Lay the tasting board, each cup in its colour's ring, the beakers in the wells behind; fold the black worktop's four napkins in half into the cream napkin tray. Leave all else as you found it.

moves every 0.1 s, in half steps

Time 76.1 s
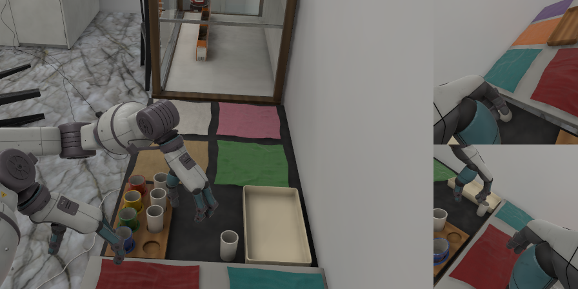C535 R437681400499600500600501497119t521486652i530630654m506630655e399641287 L492693448499600500417499556063t521484653i530400655m506400654e397697525

L583502466500494498500
L582502468e541476446
L578502471501496496500
L572504474501494496500
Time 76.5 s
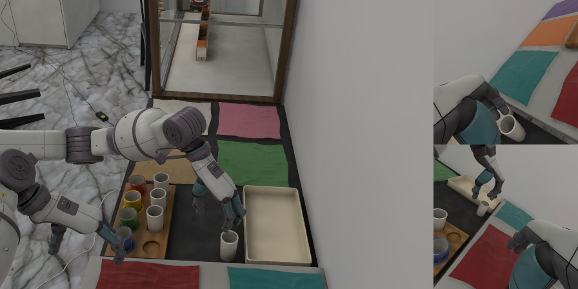C535 R437681400499600500600501497119t521486652i530630654m506630655e399640287 L507694442498600500416499554063t521484653i530400655m506400654e406692512

L555518480
L538528485
L519530494
L508522499
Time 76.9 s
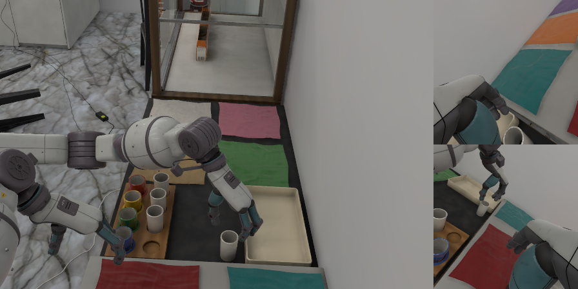C535 R437681400499600500600501497119t521486652i530630654m506630655e399641287 L518698438499600500415499552063t522484653i530400655m506400654e409692505

L500514500
hold
hold
hold
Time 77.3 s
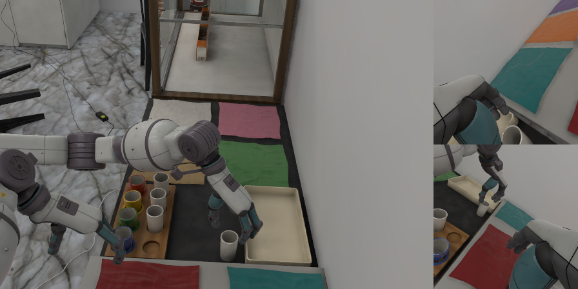C535 R437681400499600500600501497119t521486652i530630654m506630655e399641287 L518700438500600500415500552063t522484653i530400655m506400654e409693506

L500508502
L500516502
L500526502
L500532502
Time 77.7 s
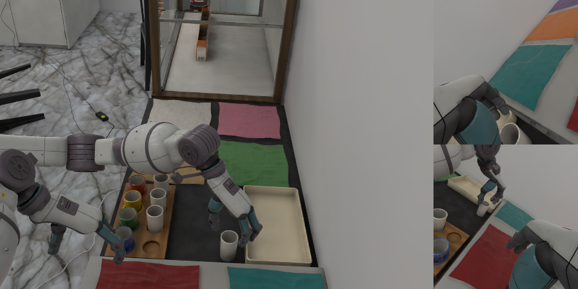C535 R437681400499600500600501497119t521486652i530630654m506630655e399641287 L518704438500600500415500552063t522484653i530400655m506400654e408694506

L500534502
L498532500
L498524500
L500516500
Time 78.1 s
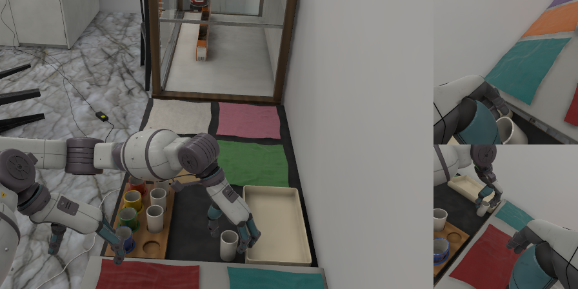C535 R437681400499600500600501497119t521486652i530630654m506630655e399641287 L518710438500600500415500552063t522484653i530400655m506400654e407698507

L500508500
hold
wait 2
Lt500496500i500504500m500503500
Lt500495500i500505500m500505500
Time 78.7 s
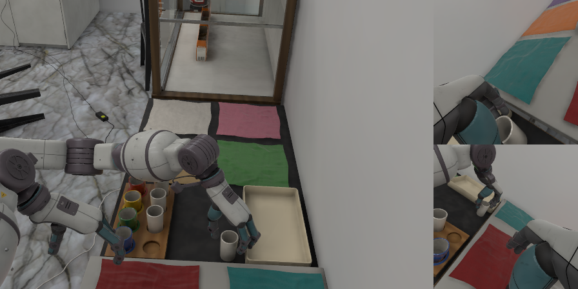C535 R437681400499600500600501497119t521486652i530630654m506630655e399641287 L518711438500600500415500552060t522482653i530403655m506402654e406699507

Lt500495500i500505500
Lt500496500i500506500m500505500
Lt500496500i500506500m500505500
Lt500496500i500506500m500505500
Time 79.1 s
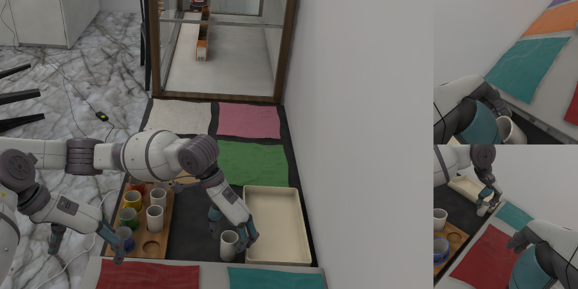C535 R437681400499600500600501497119t521486652i530630654m506630655e399641287 L518711438500600500415500552049t522477653i530409655m506407654e406699507

Lt500496500i500506500m500505500
Lt500496500i500506500m500505500
Lt500495500i500506500m500505500
Lt500500499i500501499m500505500
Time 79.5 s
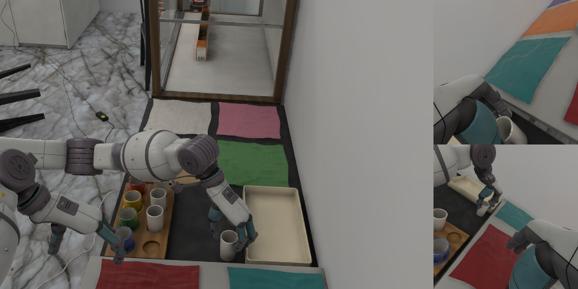C535 R437681400499600500600501497119t521486652i530630654m506630655e399641287 L518711438500600500415500552040t522475654i530415655m506414655e406699507

Lt500498499i500503499m499500500
Lt500493499i500505499
Lt501489499i500507499m500501499
Lt501488498i500508498m501503499
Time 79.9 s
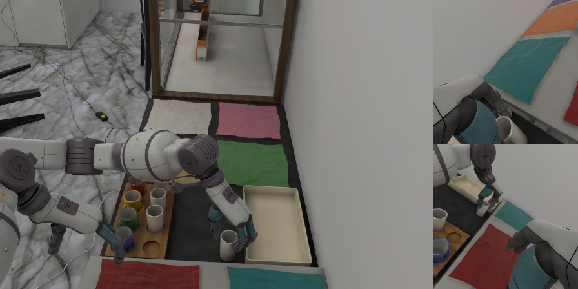C535 R437681400499600500600501497119t521486652i530630654m506630655e399641287 L518711438500600500415500552039t521474653i530415655m505414654e406699507

hold
hold
L500488500
L500476500
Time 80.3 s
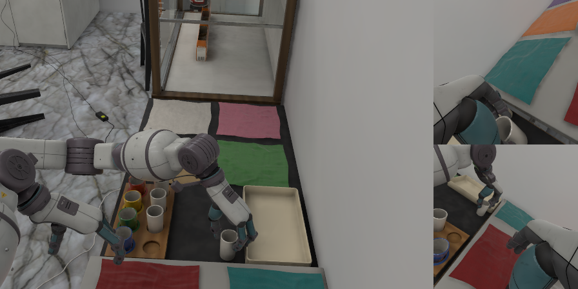C535 R437681400499600500600501497119t521486652i530630654m506630655e399641287 L518709438500600500415500552038t521474653i530416655m506414654e406698507

L498460500
L490450500e507474507
L465454500500502500500e494484523
L438470504500504500500
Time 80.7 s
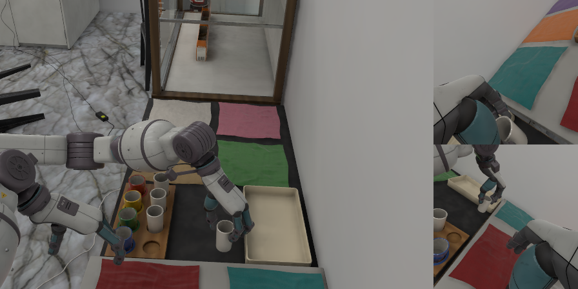C535 R437681400499600500600501497119t521486652i530630654m506630655e399641287 L513700438500600500415500553038t521473653i530416655m506414654e407694509

L420486505
L409496503500504502500
L407500501500506502500
L407502503
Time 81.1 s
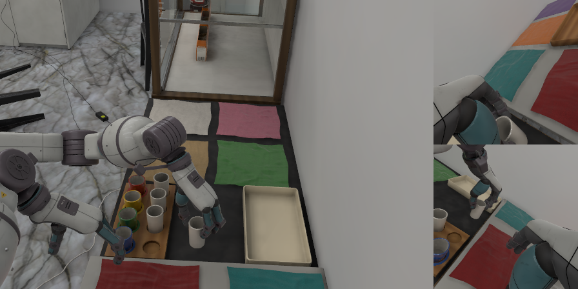C535 R437681400499600500600501497119t521486652i530630654m506630655e399641287 L494699439501600500417501556038t521474653i530416655m506414654e400699519

L405502504498504502500t502490498
L405500504498506502500e460514548
L411502502500506502500
L419504503500504502500
